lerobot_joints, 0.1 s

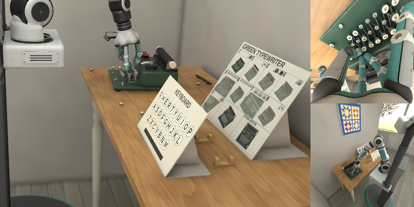R joints -27 17 131 -23 20 52, 470 174 97, 26 -2 -97, 96 -8 26, 10, tips 0 -12 147, 109 -35 133, 8 11 147, -8 11 147, -112 -37 130. Torso joints 669. Base. Camera 26 -1667 580, 27 90 -33, 96 -27 7
{"j1.pos": -27.1, "j2.pos": 16.8, "j3.pos": 131.2, "j4.pos": -22.5, "j5.pos": 20.2, "j6.pos": 52.4, "grip.pos": 6, "thumb_x.pos": 0.0, "thumb_y.pos": -11.7, "thumb_z.pos": 146.7, "index_x.pos": 109.3, "index_y.pos": -35.3, "index_z.pos": 132.5, "middle_x.pos": 8.0, "middle_y.pos": 10.7, "middle_z.pos": 147.0, "ring_x.pos": -8.0, "ring_y.pos": 11.0, "ring_z.pos": 147.0, "little_x.pos": -112.3, "little_y.pos": -36.5, "little_z.pos": 129.7, "t1.pos": 668.7, "forward.pos": 0.0, "left.pos": 0.0, "turn_left.pos": 0.0}

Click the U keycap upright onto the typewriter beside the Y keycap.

{"j1.pos": -27.0, "j2.pos": 16.9, "j3.pos": 131.2, "j4.pos": -22.6, "j5.pos": 20.6, "j6.pos": 52.0, "grip.pos": 2, "thumb_x.pos": 0.0, "thumb_y.pos": -7.3, "thumb_z.pos": 144.7, "index_x.pos": 110.8, "index_y.pos": -36.3, "index_z.pos": 131.0, "middle_x.pos": 5.5, "middle_y.pos": 7.3, "middle_z.pos": 145.0, "ring_x.pos": -5.6, "ring_y.pos": 7.5, "ring_z.pos": 145.1, "little_x.pos": -111.1, "little_y.pos": -36.2, "little_z.pos": 131.0, "t1.pos": 668.7, "forward.pos": -0.1, "left.pos": 0.1, "turn_left.pos": 0.0}
